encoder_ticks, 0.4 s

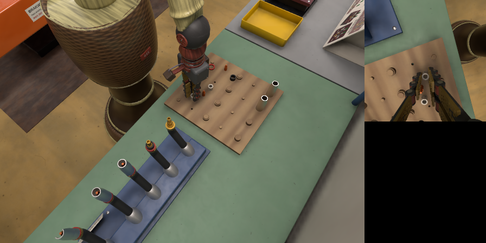R joints 8 13 46 101 0 20 -78, 470 -62 27, 0 0 -100, -94 34 0, 16. Torso joints 266. Camera 719 -423 711, -29 33 -90, 82 58 -5
2140,2193,2577,3199,2046,2271,1160,16,266

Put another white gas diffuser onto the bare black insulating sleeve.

2140,2187,2573,3202,2045,2278,1161,11,266
